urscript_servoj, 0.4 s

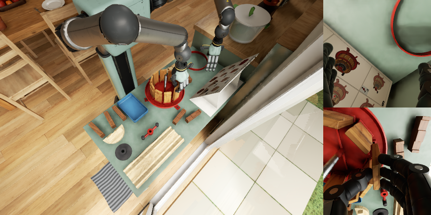R joints 122 -5 -119 104 -56 20 -164, 445 60 199, 7 -4 -100, 100 2 7, 7, tips 0 -14 145, 23 10 146, 0 10 147, -23 9 147. L joints 120 73 -133 115 -74 1 81, 425 421 135, 0 1 -100, -67 74 0, 126, tips 0 76 145, 23 -74 147, 0 -74 147, -23 -74 147. Torso joints 716. Base. Camera 722 -365 912, -31 33 -89, 70 71 2
servoj([2.1269, -0.0890, -2.0773, 1.8100, -0.9751, 0.3556, -2.8635]) # right
rq_move(241) # right
set_thumb([0.000, -0.014, 0.145]) # right
set_index([0.023, 0.010, 0.146]) # right
set_middle([0.000, 0.010, 0.147]) # right
set_ring([-0.023, 0.009, 0.147]) # right
servoj([2.0893, 1.2692, -2.3129, 2.0067, -1.2883, 0.0224, 1.4174]) # left
rq_move(0) # left
set_thumb([0.000, 0.076, 0.145]) # left
set_index([0.023, -0.074, 0.147]) # left
set_middle([0.000, -0.074, 0.147]) # left
set_ring([-0.023, -0.074, 0.147]) # left
set_torso([0.716])
set_base([0.000, 0.000, 0.0000])

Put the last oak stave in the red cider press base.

servoj([2.1157, -0.0971, -2.0825, 1.8094, -0.9686, 0.3608, -2.8813]) # right
rq_move(255) # right
set_thumb([0.000, -0.005, 0.141]) # right
set_index([0.023, 0.005, 0.145]) # right
set_middle([0.000, 0.006, 0.145]) # right
set_ring([-0.023, 0.003, 0.145]) # right
set_base([0.000, 0.000, 0.0001])
